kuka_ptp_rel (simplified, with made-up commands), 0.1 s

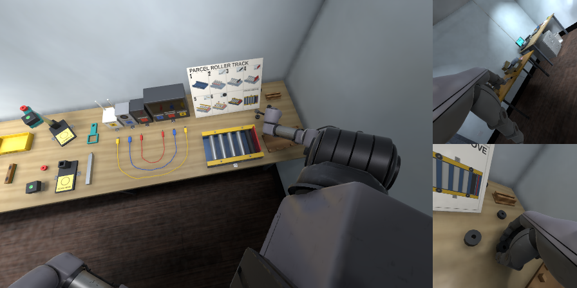R joints -25 38 67 -1 -51 110, 174 -675 17, 0 0 -100, -9 -100 0, 22, tips 15 27 124, 22 64 125, 5 64 125, -11 40 64, -27 38 58. L joints 20 10 80 -54 -109 75, 436 495 297, -26 37 -89, 11 -91 -41, 96, tips 15 12 123, 26 -105 124, 5 -106 125, -16 -106 122, -40 -102 103. Torso joints 636. Base. Head -60 68. Camera 189 -49 924, 19 -32 -93, -87 -50 0

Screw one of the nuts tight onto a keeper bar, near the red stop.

R: PTP_REL {A1 -2.54, A2 1.86, A3 3.51, A4 1.42, A5 -1.25, A6 0.92}
R: GRIP(7.7)
R: SET_thumb({thumb_x -0.6, thumb_y 2.4, thumb_z -0.5})
R: SET_index({index_x 0.1, index_y -1.1, index_z 0.1})
R: SET_middle({middle_x 0.0, middle_y -1.4, middle_z -1.0})
R: SET_ring({ring_x 0.0, ring_y 0.0, ring_z -1.2})
